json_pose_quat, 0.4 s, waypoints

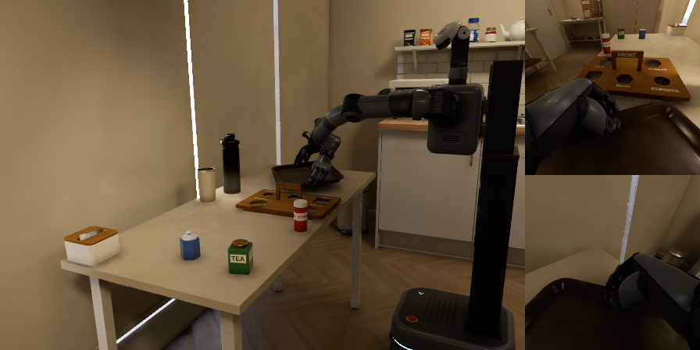R 804 -215 796, 45 29 -84, 51 -86 -1, 4, tips 17 38 123, 25 62 125, 6 54 124, -13 42 57. L 601 118 793, 45 27 -85, 52 -85 1, 6, tips 17 -35 123, 25 -62 125, 6 -53 124, -13 -42 61. Base. Camera -87 1795 1269, 47 -85 -24, -88 -48 -3
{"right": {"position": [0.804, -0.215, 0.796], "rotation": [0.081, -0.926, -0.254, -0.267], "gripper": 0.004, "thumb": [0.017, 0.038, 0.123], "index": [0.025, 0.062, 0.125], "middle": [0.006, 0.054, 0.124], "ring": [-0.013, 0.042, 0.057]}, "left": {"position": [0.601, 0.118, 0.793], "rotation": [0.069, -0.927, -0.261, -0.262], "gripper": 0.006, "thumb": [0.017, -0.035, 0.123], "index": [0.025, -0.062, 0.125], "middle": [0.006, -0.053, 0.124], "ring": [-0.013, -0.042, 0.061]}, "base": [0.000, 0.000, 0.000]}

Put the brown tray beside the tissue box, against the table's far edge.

{"right": {"position": [0.753, -0.214, 0.876], "rotation": [0.062, -0.941, -0.194, -0.271], "gripper": 0.000, "thumb": [0.021, 0.066, 0.109], "index": [0.024, 0.045, 0.119], "middle": [0.006, 0.042, 0.117], "ring": [-0.013, 0.041, 0.057]}, "left": {"position": [0.594, 0.141, 0.874], "rotation": [0.054, -0.941, -0.200, -0.268], "gripper": 0.000, "thumb": [0.019, -0.053, 0.116], "index": [0.024, -0.051, 0.121], "middle": [0.006, -0.046, 0.120], "ring": [-0.013, -0.042, 0.060]}}
